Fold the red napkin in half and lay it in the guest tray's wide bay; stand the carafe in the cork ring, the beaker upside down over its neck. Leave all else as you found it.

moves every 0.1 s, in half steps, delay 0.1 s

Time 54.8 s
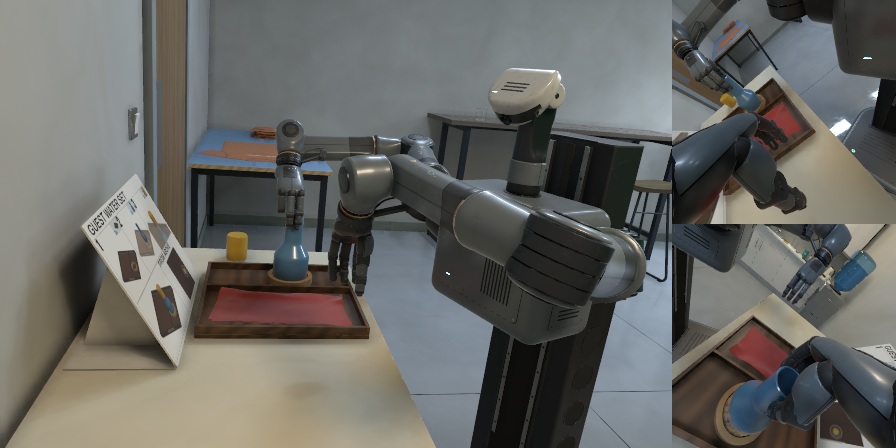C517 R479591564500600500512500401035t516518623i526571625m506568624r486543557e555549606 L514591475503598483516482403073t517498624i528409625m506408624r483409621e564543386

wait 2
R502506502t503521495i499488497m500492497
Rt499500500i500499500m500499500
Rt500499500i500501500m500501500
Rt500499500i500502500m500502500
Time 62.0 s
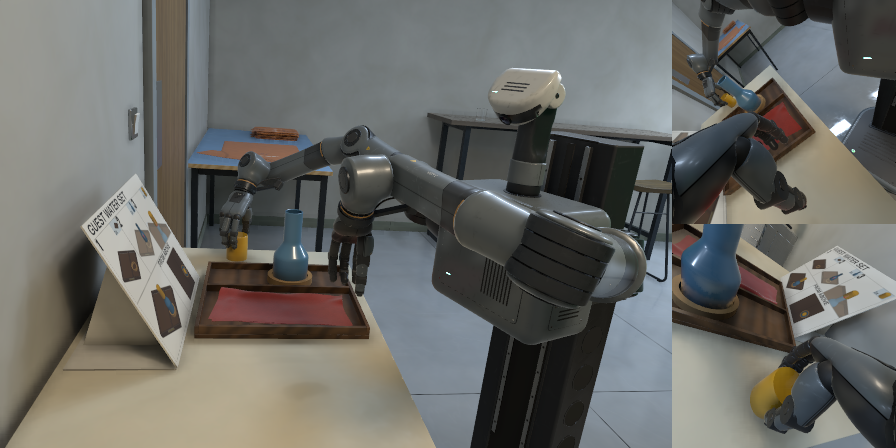C517 R438620604500600500466500406055t517509624i526579625m506582625r487540567e518546596 L514591475503598483516482403073t517498624i528409625m506408624r483409621e564543386

Rt502531495i499487498m500486497r500500497
Rt503542489i498480496m500481494
R500490498r500500497
R500474498t505541489i498477495m500478494r500500497
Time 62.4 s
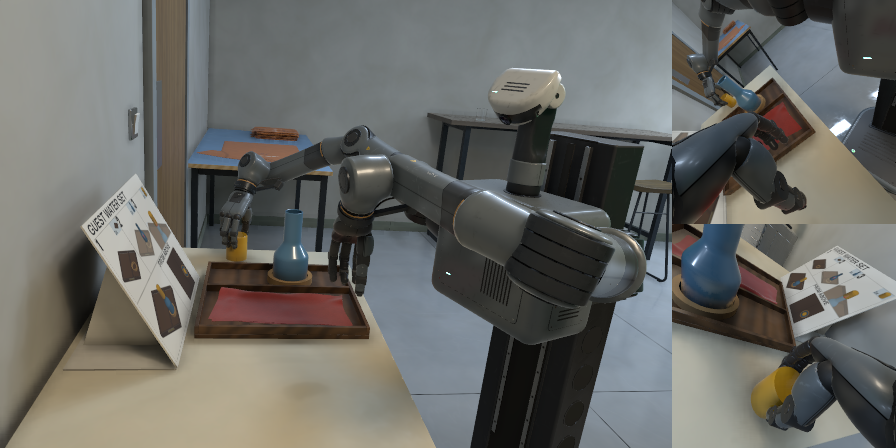C517 R438620604500600500466500406050t516513623i526579625m506580624r487540564e518546596 L514591475503598483516482403073t517498624i528409625m506408624r483409621e564543386

R502454498r500500497
R504436498r500500497
R508424495500496500500
R513414487500494500500t505542488m500479494r500501497
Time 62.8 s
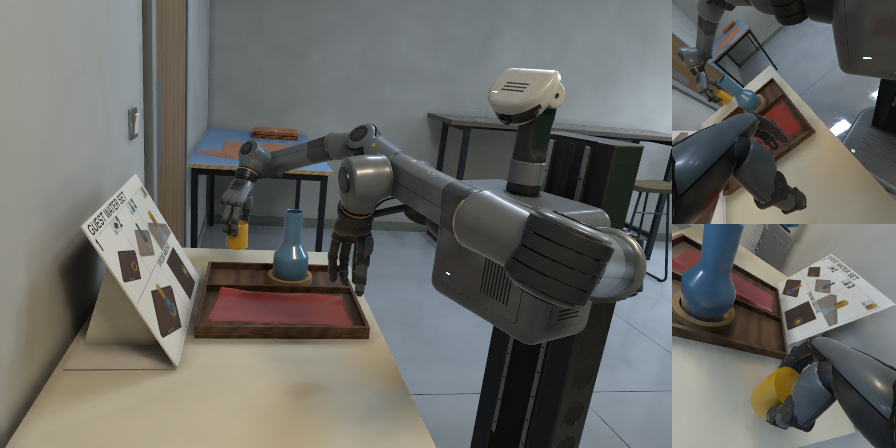C517 R438609603500600501466501406049t516512624i526578625m506579625r487540560e521545597 L514591475503598483516482403073t517498624i528409625m506408624r483409621e564543386

R522410478498490500500
R530414468498486500500
R539420461500482500500t506542488r500501498
R545426455500480498500
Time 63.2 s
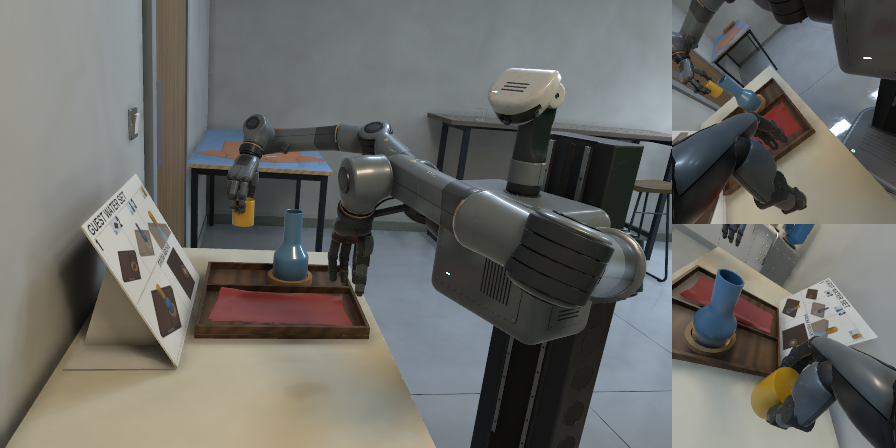C517 R444590598499600501474500403049t515513624i526578625m506579625r487541558e528542599 L514591475503598483516482403073t517498624i528409625m506408624r483409621e564543386

R550430452498478498500
R552434448498476498500
R556440446498476498500
R560448442498474498500
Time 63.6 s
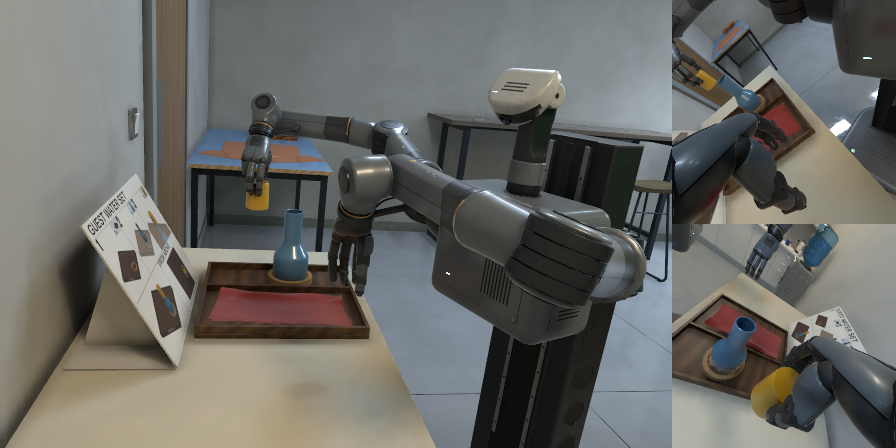C517 R453577589500600501489501401049t516513624i526578625m506579625r487542556e536541601 L514591475503598483516482403073t517498624i528409625m506408624r483409621e564543386

R563458438498472500500
R565470435498470500500
R565484435498470498500
R561494440498474498500
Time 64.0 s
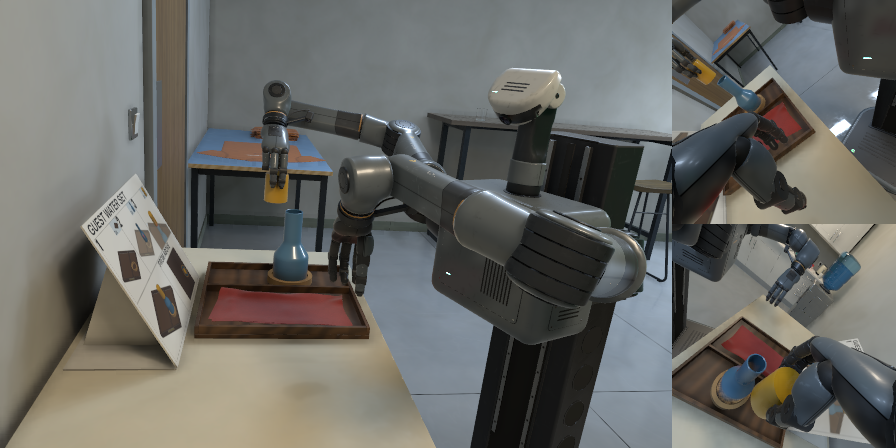C517 R468568574499600501512501401049t516513624i526578625m506579625r487542556e544540603 L514591475503598483516482403073t517498624i528409625m506408624r483409621e564543386

R550500452498478498500
R537504463498482498500
R524504474498488498500
R513502487
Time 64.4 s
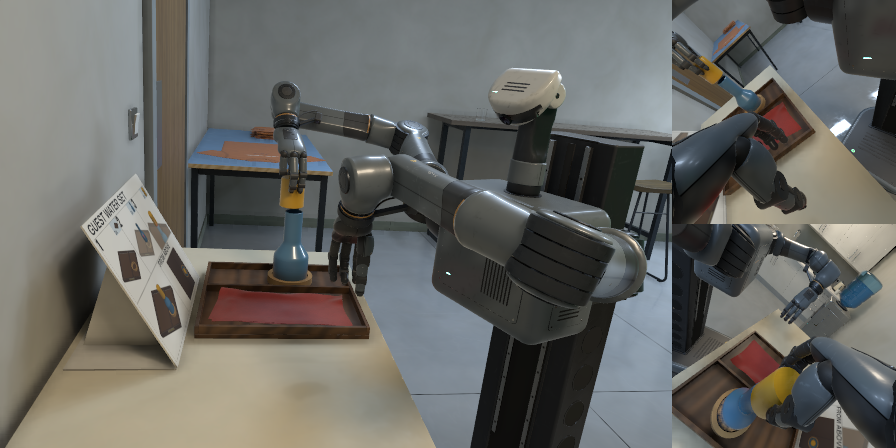C517 R478568566500600501525501403049t516513624i526578625m506579625r487542556e549540603 L514591475503598483516482403073t517498624i528409625m506408624r483409621e564543386

R504502496498498500500
hold
hold
R500498498
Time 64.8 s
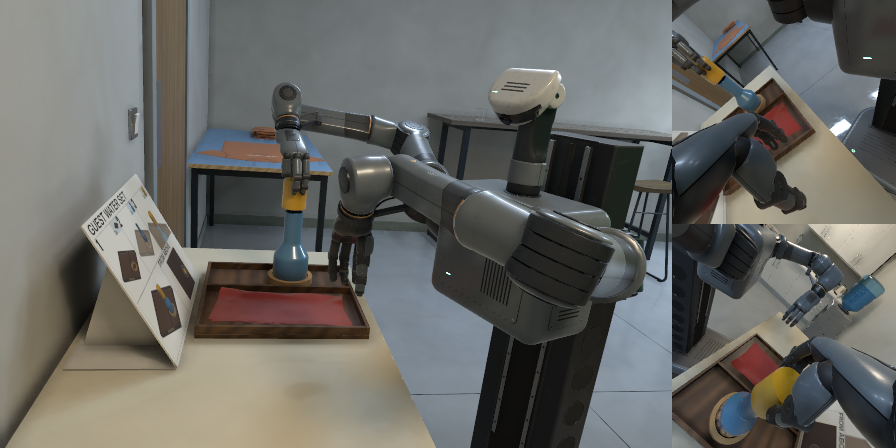C517 R479568564500600500528500404049t516513624i526578625m506579625r487542556e550540603 L514591475503598483516482403073t517498624i528409625m506408624r483409621e564543386

hold
R502504500
R504512502
R502522502
R500528502
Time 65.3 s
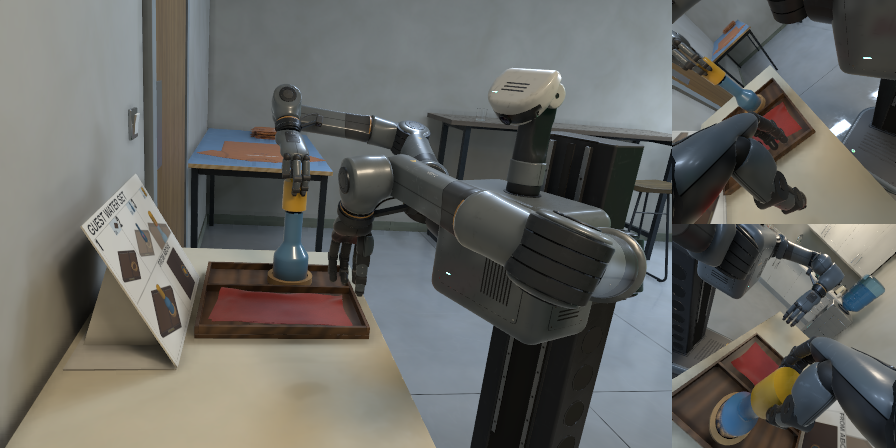C517 R479570564500600500528500404049t516513624i526578625m506579625r487542556e551540604 L514591475503598483516482403073t517498624i528409625m506408624r483409621e564543386

R500534500
R502536498e506508502
R502538500
R500538500
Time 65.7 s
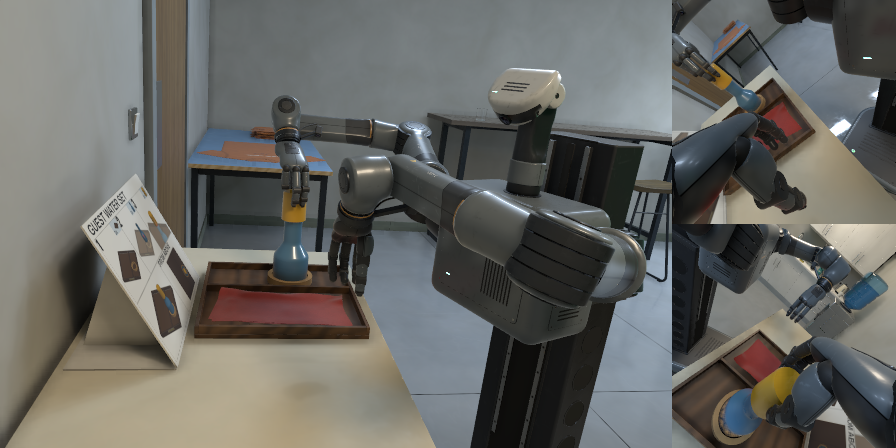C517 R480577564500600500528500404049t516513624i526578625m506579625r487542556e552541604 L514591475503598483516482403073t517498624i528409625m506408624r483409621e564543386

R502536500
R502532500
R500526500
R500520500
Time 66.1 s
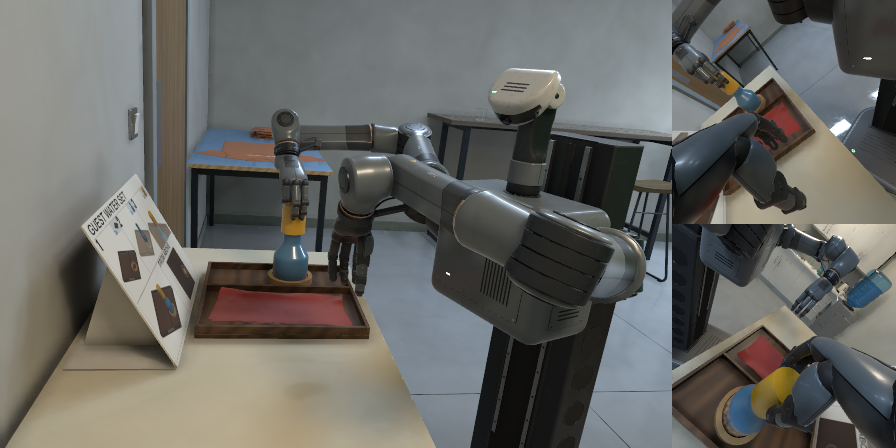C517 R480585564500600500528500404049t516513624i526578625m506579625r487542556e553541604 L514591475503598483516482403073t517498624i528409625m506408624r483409621e564543386

R500514500t507542488r500501500
hold
hold
hold
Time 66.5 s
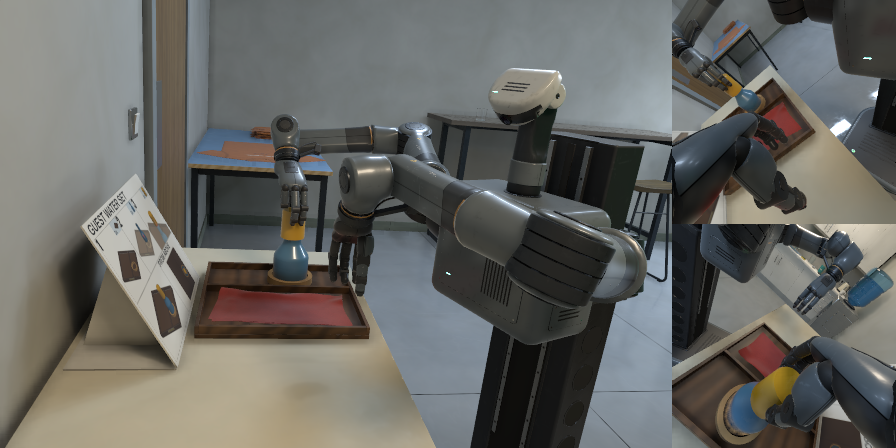C517 R479588564500600500528500404049t517512624i526578625m506579625r486543556e553541604 L514591475503598483516482403073t517498624i528409625m506408624r483409621e564543386

Rt504532493i499483497m500485496
Rt501511499i500494499m500495499
Rt500499500i500501500m500501500
Rt500499500i500501500m500501500
Rt500499500i500502500m500502500
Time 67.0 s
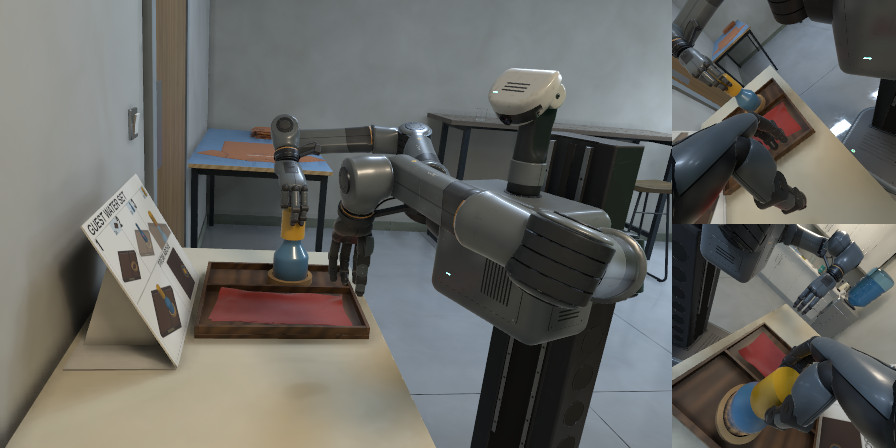C517 R479588564500600500528501404053t517510624i527579625m506580625r486543556e553541604 L514591475503598483516482403073t517498624i528409625m506408624r483409621e564543386

Rt500499500i500502500m500502500
Rt500495500i501505500m500505500r500499502
Rt500491500i501510500m500511500r500499505
Ri501510500r500499505
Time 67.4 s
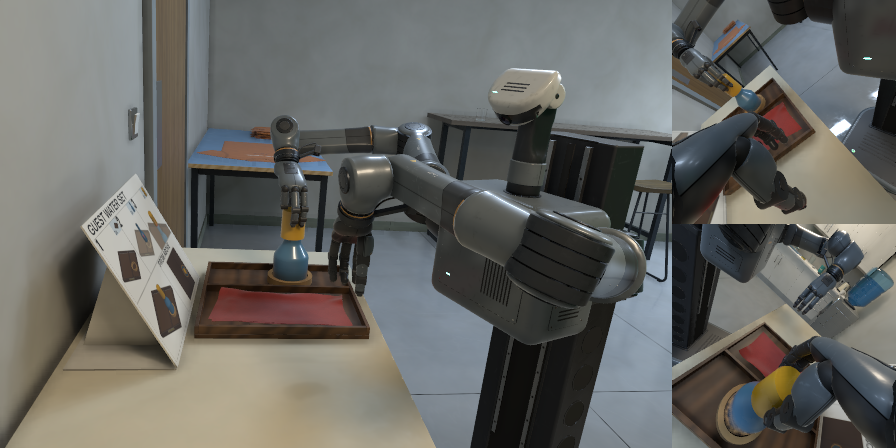C517 R479588564500600500528500404060t517507624i527583625m506584625r487542557e553541604 L514591475503598483516482403073t517498624i528409625m506408624r483409621e564543386

Rt500496500i501506500m500505500r500499505
R500498500r500499505
R500482500t500501500r500499504
R500464498r500499503
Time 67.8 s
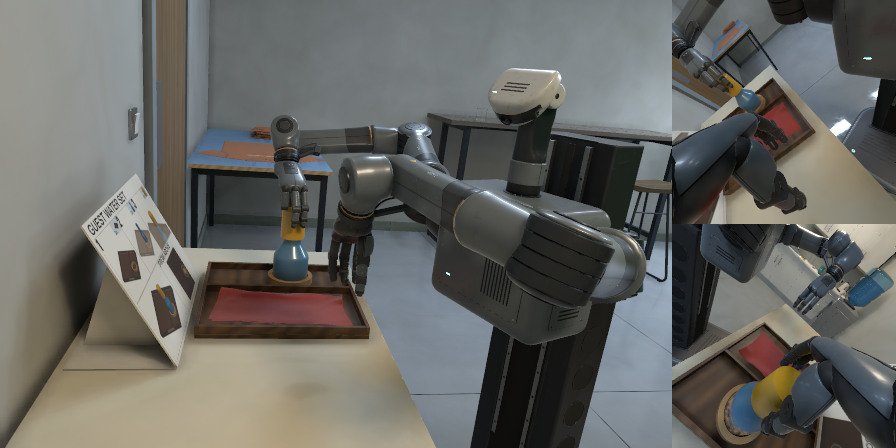C517 R479588565500600500528500404074t517501624i528591625m506591625r487541564e553541604 L514591475503598483516482403073t517498624i528409625m506408624r483409621e564543386

R500448498e496504502
R500436502
R499430516
R496430532
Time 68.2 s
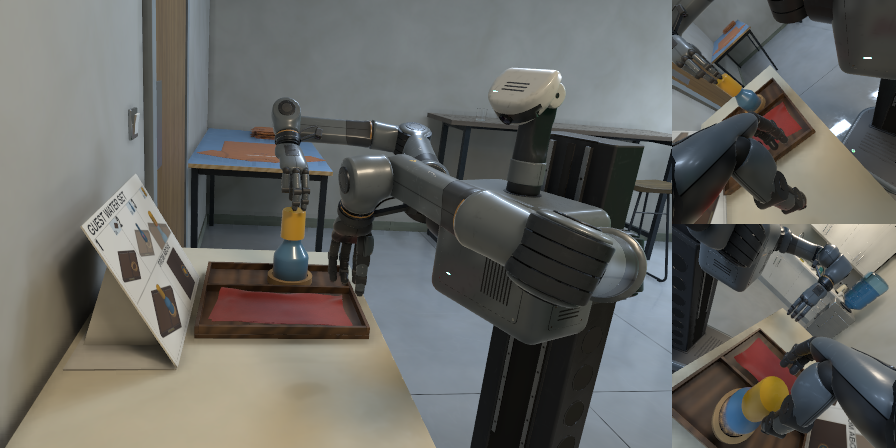C517 R479575565500600500528500404073t517502624i528591625m506591625r487540566e552541604 L514591475503598483516482403073t517498624i528409625m506408624r483409621e564543386

R493446546
R492464554
R492478552
R493484540e490502499
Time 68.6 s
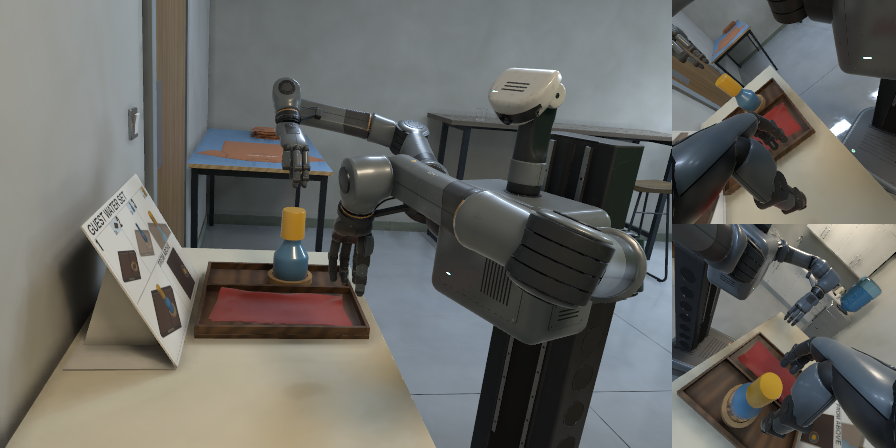C517 R478565574500600500528500404073t517502624i528591625m506591625r487540566e550540603 L514591475503598483516482403073t517498624i528409625m506408624r483409621e564543386

R496492522e490506501
hold
hold
hold
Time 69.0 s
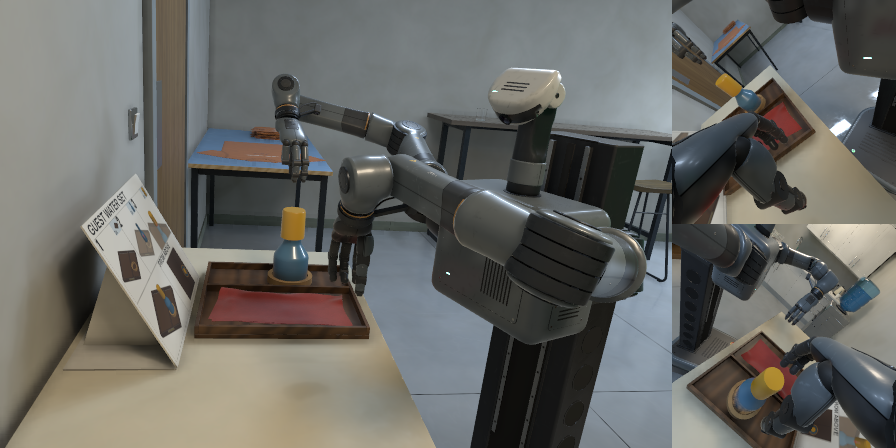C517 R477563579500600500528500404073t517502624i528591625m506591625r487540566e548540603 L514591475503598483516482403073t517498624i528409625m506408624r483409621e564543386

hold
hold
hold
hold
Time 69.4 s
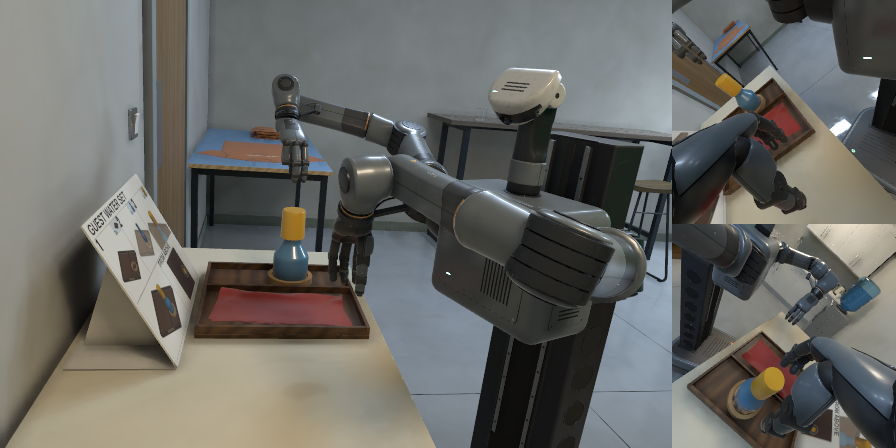C517 R477563579500600500528500404073t517502624i528591625m506591625r487540566e548540603 L514591475503598483516482403073t517498624i528409625m506408624r483409621e564543386

hold
hold
hold
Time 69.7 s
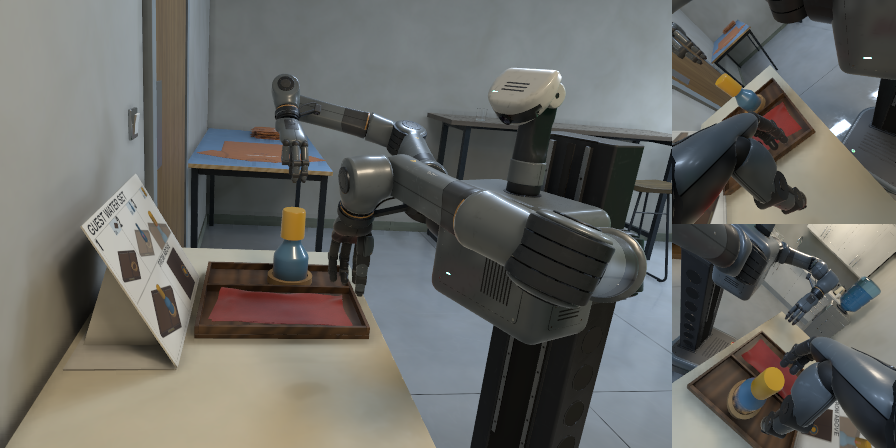C517 R477563579500600500528500404073t517502624i528591625m506591625r487540566e548540603 L514591475503598483516482403073t517498624i528409625m506408624r483409621e564543386

hold
R500500500
done
